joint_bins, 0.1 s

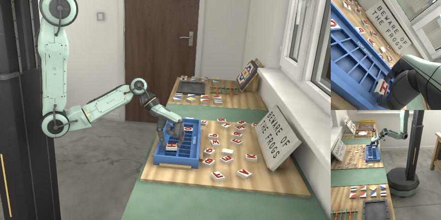R joints -37 -12 127 -30 -82 20, 452 154 65, 13 -23 -96, 98 15 10, 23, tips 20 28 149, 20 86 150, 8 54 76, -13 51 68. Torso joints 639. Base. Camera 721 -967 614, -24 91 -33, 96 27 3

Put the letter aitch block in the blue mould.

128 128 128 127 128 128 16 128 128 128 128 128 128 128 128 128 128 128 128 128 128 128 128
